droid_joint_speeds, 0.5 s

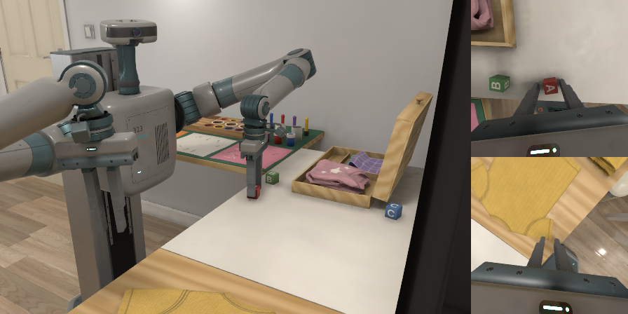R joints 125 76 -93 119 -70 110 -74, 434 -445 182, 8 0 -100, -86 -50 -7, 24. L joints 115 36 -107 135 -76 75 106, 414 134 27, 0 0 -100, 20 -98 0, 53. Torso joints 465. Base. Camera 980 -897 549, -49 80 -33, 85 52 -1

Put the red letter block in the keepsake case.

[0.00, 0.00, 0.00, 0.00, 0.00, 0.00, 0.00, 0.81, 0.01, 0.00, -0.02, 0.00, 0.00, -0.01, -0.01, 0.91, 0.000, 0.000, 0.000, 0.000]
